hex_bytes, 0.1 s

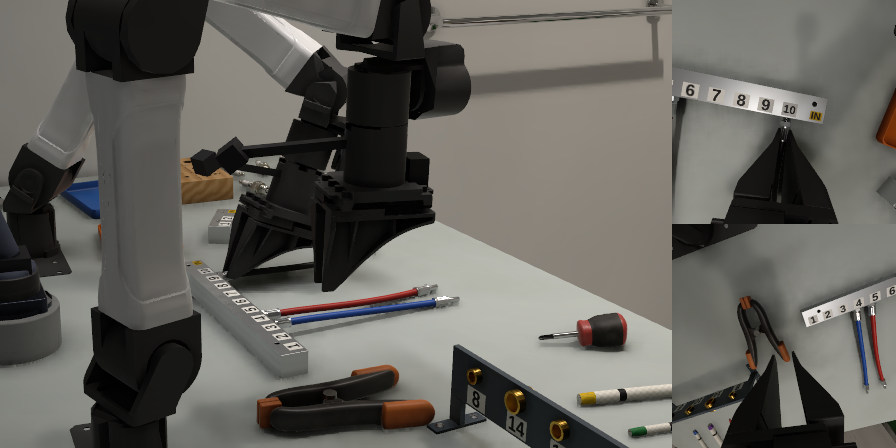R -3 359 984, -2 100 -1, -30 0 95, 21. L -116 454 1266, -32 93 -18, -46 2 89, 10. Camera 1278, 1 30 95, 100 -2 0

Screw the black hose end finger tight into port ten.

800801800800800800B84800818802A5D8008EEFFB
